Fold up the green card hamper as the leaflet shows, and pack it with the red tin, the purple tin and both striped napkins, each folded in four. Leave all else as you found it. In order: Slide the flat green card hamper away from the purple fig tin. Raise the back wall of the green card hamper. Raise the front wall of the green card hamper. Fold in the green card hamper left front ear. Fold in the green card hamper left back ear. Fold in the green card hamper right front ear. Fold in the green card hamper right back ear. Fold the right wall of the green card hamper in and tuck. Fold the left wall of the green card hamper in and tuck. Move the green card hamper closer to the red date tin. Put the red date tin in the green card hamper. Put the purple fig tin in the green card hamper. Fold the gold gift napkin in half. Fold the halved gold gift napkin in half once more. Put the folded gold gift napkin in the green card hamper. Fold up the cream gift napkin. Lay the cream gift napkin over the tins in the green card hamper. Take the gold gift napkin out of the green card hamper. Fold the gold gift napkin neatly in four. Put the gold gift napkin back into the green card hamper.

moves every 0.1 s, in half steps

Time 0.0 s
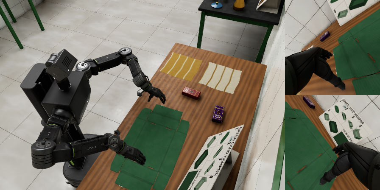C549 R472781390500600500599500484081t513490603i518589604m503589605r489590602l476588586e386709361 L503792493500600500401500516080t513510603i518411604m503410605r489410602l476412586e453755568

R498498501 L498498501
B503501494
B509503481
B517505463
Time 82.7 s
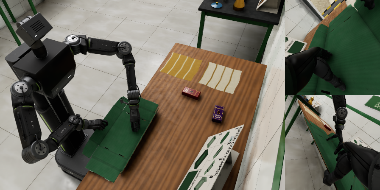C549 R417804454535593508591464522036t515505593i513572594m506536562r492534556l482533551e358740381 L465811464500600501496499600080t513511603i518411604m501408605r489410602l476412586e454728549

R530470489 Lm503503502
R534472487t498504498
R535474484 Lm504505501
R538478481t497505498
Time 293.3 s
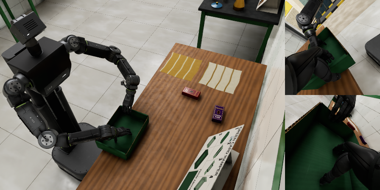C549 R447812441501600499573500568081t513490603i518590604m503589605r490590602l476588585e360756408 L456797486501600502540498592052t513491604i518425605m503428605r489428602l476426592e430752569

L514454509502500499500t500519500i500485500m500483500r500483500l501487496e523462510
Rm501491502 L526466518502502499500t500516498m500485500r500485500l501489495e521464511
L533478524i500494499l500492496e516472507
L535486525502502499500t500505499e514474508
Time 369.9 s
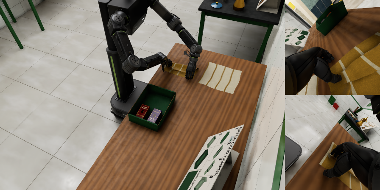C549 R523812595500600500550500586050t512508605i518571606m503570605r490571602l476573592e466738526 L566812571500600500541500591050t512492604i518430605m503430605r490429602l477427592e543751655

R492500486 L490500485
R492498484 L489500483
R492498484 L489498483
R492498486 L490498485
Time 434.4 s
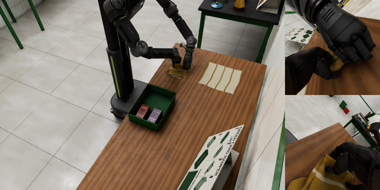C549 R542813603498600493533507594030t513518605i518561605m504561605r490562602l477563592e478733557 L563812596498600494532507594030t513482605i517439605m503439605r490439602l477437592e537733673

Rt500505500i500494500m500496501r500495500l500495500 L498500501t500494500i500506500m500505500r500506500l500505500
Rt500506500m500495500r500495500l500495500 Lt500494500l500505500
R498500501t500505500i500494500m500494500r500495500l500495500 Lt500494500i500506500m500505500r500506500l500505500
Rt500505500i500494500m500494500r500495500l500495500 Lt500494500i500506500m500505500r500506500l500505500
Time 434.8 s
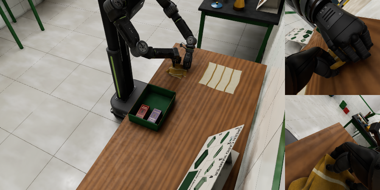C549 R542813603498600493533507594017t513525605i518554606m504555606r490555602l477556592e478733557 L563812596498600494532507594017t513475605i517446606m503445605r490446602l477444592e537733673

Rt500505500i500494500m500495500r500495500l500495500 Lt500494499i500506499m500505500r500506500l500505500
Rt500506500i500494500m500494500r500495500l500495500 Lt500494499i500507499m500505500r500506500l500505500
Rt500506500i500494500m500494500r500495500l500496500 Lt500494500i500506500m500505500r500506500l500505500
Rt500507499i500493499m500494499r500495500l500496500 Lm500505500r500506500l500505500
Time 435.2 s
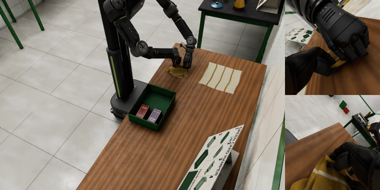C549 R542813603498600493533507594006t513529605i518548606m504548606r490549602l477550592e478733557 L562812596498600493532507594006t513470605i518452606m503451605r489454603l477450592e537733673

Rt500507499i500492498m500494499r500495500l500495500 Lt500495500i500506500m500505500r500506500l500505500
Rt500508499i500492498m500494499r500495500 Lt500492499i500507499m500505500r500506499l500505500
Rt500503499i499495499r500495500l500495500 Li500508498m500506499r500506499l500505500
Ri499499500m500494500r500494500l500495500 Lt500494498i500505498m500503499r500503500l500505500
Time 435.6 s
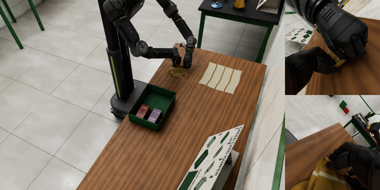C549 R542812603498600493533507594003t512529606i518544606m504544606r490543603l477545592e478733557 L562812596498600493532507594003t513471606i518456606m503454606r489461602l477456592e537733673

Rm500494499r500494499l500495500 Lt500488496i499506498r500502500l500505500
Rt501508498i500497499m500499499l500496500 Lt501483494i499508497m500503498
Rt501513497i500494498m500499498 Lt501482494i499509497m500504498
Rt502517495i499492497m500497497
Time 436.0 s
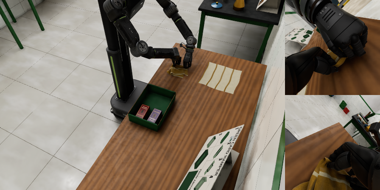C549 R542812603498600493533507594002t511530605i518544606m503544606r489539602l477540592e478733557 L562812596498600493532507594001t514469606i518456606m503454605r489462602l477460592e537733673

Rm500496498
hold
hold
Rt503515495
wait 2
R496490500 L498490501
R496478500 L497480499500502500500
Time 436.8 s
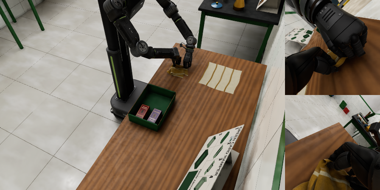C549 R542812603498600493533507594000t511530605i517543605m503544606r489539602l477540592e478733557 L562812596498600494532507594001t514469606i518456606m503455605r489462602l477460592e537733673

R495464498500502500500 L497464497
R494454496 L494452496
R492446495500504500500r500499500 L492444495500502500500
R489442494 L490440491500504500500e523480521
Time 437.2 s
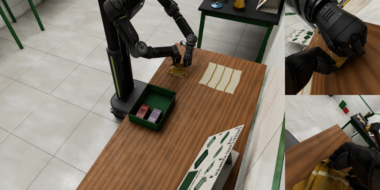C549 R541806602498600493533507594000t511531605i517543605m503544606r489539602l477540592e476731552 L562806595498600494533507594001t514469606i518456606m503455605r489462602l477460592e539732677

R488440490500504500500 L489438487e525478514
R488440485 L487438483500504500500
R488442485501504502500 L487440482500504500500
R485442484 L485442482500504500500
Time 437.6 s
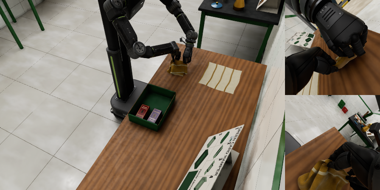C549 R540797601498600493535507593000t511531605i517543605m503544606r489540603l477540592e474728546 L560796593498600494535506593001t514469606i518456606m503455605r489462602l477460592e543729680

R485442484500504500500 L484440480500504500500
R485442482500504500500 L483442479500504500500
R484444480500506500500 L482442477500506500500
R483446479e484472463 L482446475
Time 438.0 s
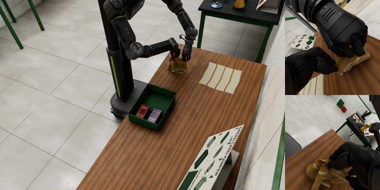C549 R538787598498600493538507592000t511531605i517543605m503544606r489539603l477540592e471724541 L558787590498600494537506593001t514469606i518456606m503455605r489462602l477460592e545726680

R481450477501506502500 L481450473499506503500
R481454479500506500500 L481454473499506503500
R484460480 L482458477
R485464482500504500500 L484464480500504500500
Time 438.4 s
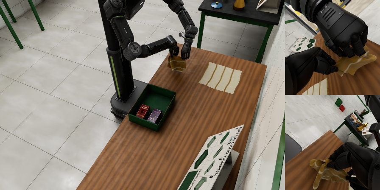C549 R535780594498600493540507591000t511531605i517543605m503544606r489540603l477540592e468720536 L555780585497600494540507591001t514469606i518456606m503455605r489462602l477460592e547724678

R486470486 L487470483500504500500
R489476489500504500500 L489476487
R493484492 L493484492
hold
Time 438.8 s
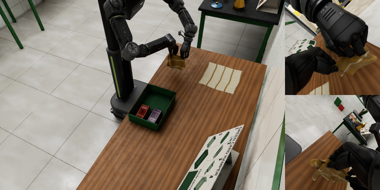C549 R534776592498600493542507590000t511531605i517543605m503544606r489540603l477540592e466719533 L554776583497600494542507591001t514469606i518456606m503455605r489462602l477460592e548723676

hold
hold
hold
hold
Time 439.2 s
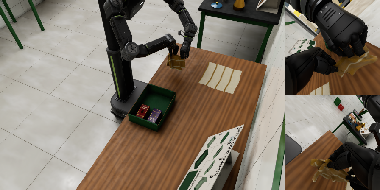C549 R534776591497600493542507590000t511531605i517543605m503544606r489540603l477540592e466718533 L553776582497600494542507591001t514469606i518456606m503455605r489462602l477460592e548723676

hold
hold
hold
hold
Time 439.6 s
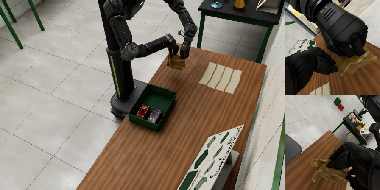C549 R534776591497600493542507590000t511531605i517543605m503544606r489540603l477540592e466718533 L553776582497600494542507591001t514469606i518456606m503455605r489462602l477460592e548723676

hold
hold
hold
hold
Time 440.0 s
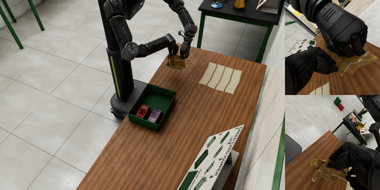C549 R534776591497600493542507590000t511531605i517543605m503544606r489540603l477540592e466718533 L553776582497600494542507591001t514469606i518456606m503455605r489462602l477460592e548723676

hold
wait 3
R494492496 L496492495
R489486489502500499500 L491484487501502497500
R484476480 L485476478
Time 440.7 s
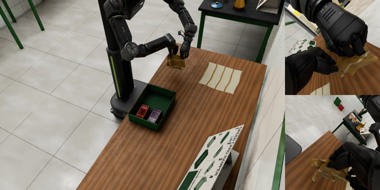C549 R533774590498600494542507590000t511531605i517543605m503544606r489540603l477540592e465718532 L553774581497600494542506590001t514469606i518456606m503455605r489462602l477460592e548723675

R479468474 L480468471
R477462468502502499500 L476462466502502499500
R476460466502502499500 L476460464
R476462466504502499500 L476460464502502499500
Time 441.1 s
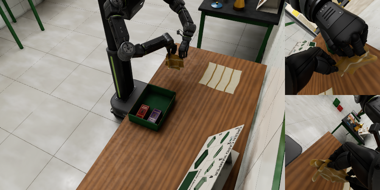C549 R530769585498600495543505590000t511531605i517543605m503544606r489540603l477540592e460715529 L550769576498600495543505590001t514469606i518456606m503455605r489462602l477460592e548721671

R480464469 L479464467
R481468473 L480468471502502499500
R482472477 L484472476
R487478482503502501500 L487476482502500499500
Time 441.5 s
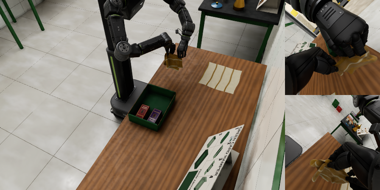C549 R527764581499600496543504590000t511531605i517543605m503544606r489540603l477540592e456711525 L547764571498600496544504590001t514469606i518456606m503455605r489462602l477460592e549719666

R489482487 L490480485e505484481
R493488492
R495492498500500500500
hold
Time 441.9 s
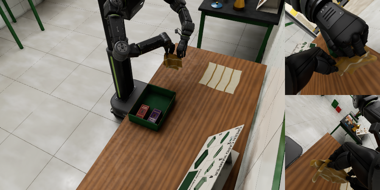C549 R526762579499600497544503590000t511531605i517543605m503544606r489540603l477540592e454710524 L546762569498600497544503590001t514469606i518456606m503455605r489462602l477460592e549717664

L499498503
hold
R499500503
hold
L499498503 B500496500
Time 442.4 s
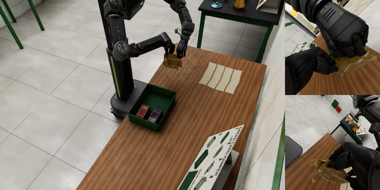C549 R526762579498600497544503590000t511531605i517543605m503544606r489540603l477540592e454710524 L546762569498600497544504590001t514469606i518456606m503455605r489462602l477460592e549717664

B500489500
B500479500
B500471500
B500463500
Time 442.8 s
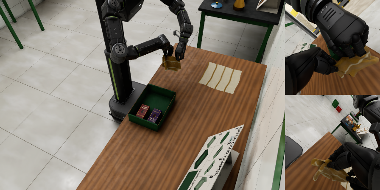C549 R522762571498600497544504590000t511531605i517543605m503544606r489540603l477540592e450710517 L542762561498600497543504590001t514469606i518456606m503455605r489462602l477460592e546717657

B500455500
B500449501
B499445501
B499441500
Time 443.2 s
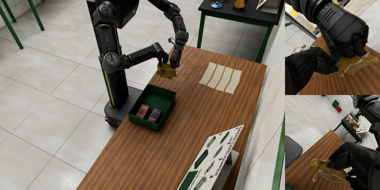C549 R512762551498600497544503590000t511531605i517543605m503544606r489540603l477540592e441710499 L532762541498600497543504590001t514469606i518456606m503455605r489462602l477460592e536717639

B500438500
B500437500
B500437501
B500439501
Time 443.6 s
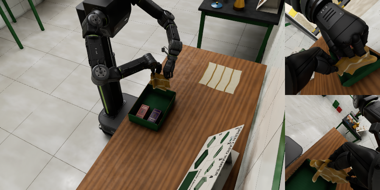C549 R500762527499600497543503590000t511531605i517543605m503544606r489540603l477540592e429710475 L519762517498600497543503590001t514469606i518456606m503455605r489462602l477460592e524717615

B500442500
B499447500
B500452500
B500459500
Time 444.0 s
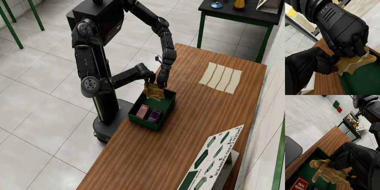C549 R490762507499600497544503590000t511531605i517543605m503544606r489540603l477540592e419710455 L509762498498600497543503590001t514469606i518456606m503455605r489462602l477460592e514717595

B500466500
B500474500
B500483500
B500492500
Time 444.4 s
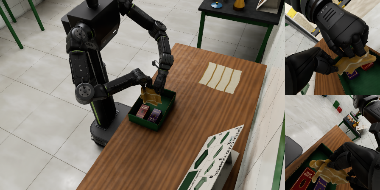C549 R485762498499600497544503590000t511531605i517543605m503544606r489540603l477540592e414710444 L505762489498600497543503590001t514469606i518456606m503455605r489462602l477460592e509717585

hold
hold
hold
hold
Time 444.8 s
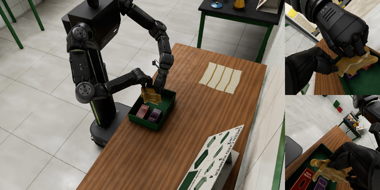C549 R486762499498600497543504590000t511531605i517543605m503544606r489540603l477540592e414710444 L505762490498600497543504590001t514469606i518456606m503455605r489462602l477460592e509717584

hold
hold
hold
hold
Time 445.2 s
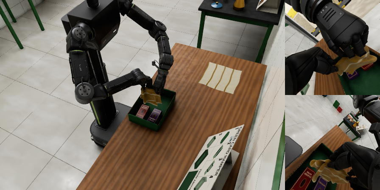C549 R486762499499600497544503590000t511531605i517543605m503544606r489540603l477540592e413710444 L505762489498600497543503590001t514469606i518456606m503455605r489462602l477460592e509717584

hold
hold
hold
hold
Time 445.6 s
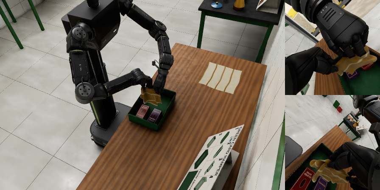C549 R486762499499600497543503590000t511531605i517543605m503544606r489540603l477540592e414710444 L505762489498600497543504590001t514469606i518456606m503455605r489462602l477460592e509717584

hold
hold
hold
R494506496 L494506496
R489512487 L487512488
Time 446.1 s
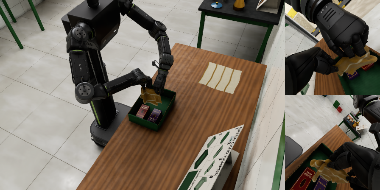C549 R485763498499600497543503590000t511531605i517543605m503544606r489540603l477540592e413710444 L505763489498600497543504590001t514469606i518456606m503455605r489462602l477460592e508717584

R481522477 L481522479
R477526473 L477528474
R473532470 L474532471499502498500
R476536471 L475536473
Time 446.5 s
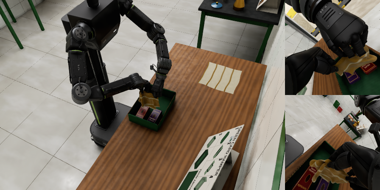C549 R482767494499600497544503590000t511531605i517543605m503544606r489539603l477540592e409709443 L502767484498600497544503590001t514469606i518456606m503455605r489462602l477460592e506719580

R481542477 L481542479
R488546485 L489546487
R496548501 L496548501
R504546516 L504546516
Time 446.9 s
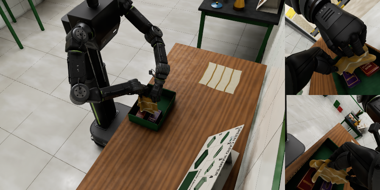C549 R480775491498600497543503590000t511531605i517543605m503544606r489539603l477540592e407711443 L500775482498600497544503590001t514469606i518456606m503455605r489462602l477460592e502721576

R511540528 L513540527
R516536535 L516536537
R518532540 L518532540
R518532542 L518532542
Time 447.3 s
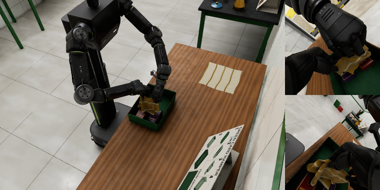C549 R483781496498600497543503590000t511531605i517543605m503544606r489539603l477540592e410715446 L502781487499600497544503590001t514469606i518456606m503455605r489462602l477460592e501723579

R518532542 L518532540
R518532542 L520532541
R518532540 L520532541
R518532540 L518534542
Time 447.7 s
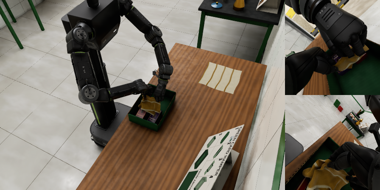C549 R486786503498600497543503590000t511531605i517543605m503544606r489539603l477540592e415720450 L506786493499600497544503590001t514469606i518456606m503455605r489462602l477460592e502726584

R518534540 L518534542
R518536540 L518534540
R518536540 L517536538
R517536538 L516536537
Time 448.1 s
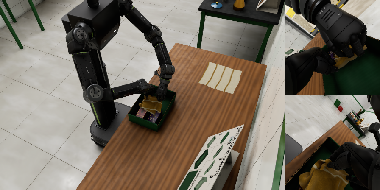C549 R489792509498600497543503590000t511531605i517543605m503544606r489539603l477540592e419724455 L509792499498600497544504590001t514469606i518456606m503455605r489462602l477460592e501728588

R516536537 L516536537
R516536537 L517538538
R515538539 L517538538
R516538537 L516538537
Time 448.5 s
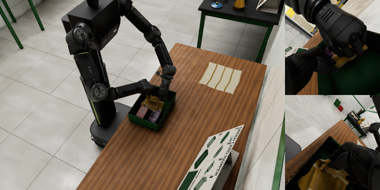C549 R492798514498600497543503590000t511531605i517543605m503544606r489539603l477540592e423728460 L512798505498600497544504590001t514469606i518456606m503455605r489462602l477460592e500729591

R516538535 L516540535
R515538533 L515540533
R512538532 L514538531
R511536528 L513536529
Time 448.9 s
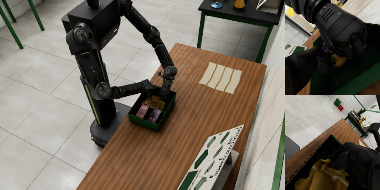C549 R495805519498600497543503590000t511531605i517543605m503544606r489539603l477540592e427731466 L514805510498600497544504590001t514469606i518456606m503455605r489462602l477460592e499731592

R509532524 L510530526
R508526521 L508526521
R504516516
L501508508
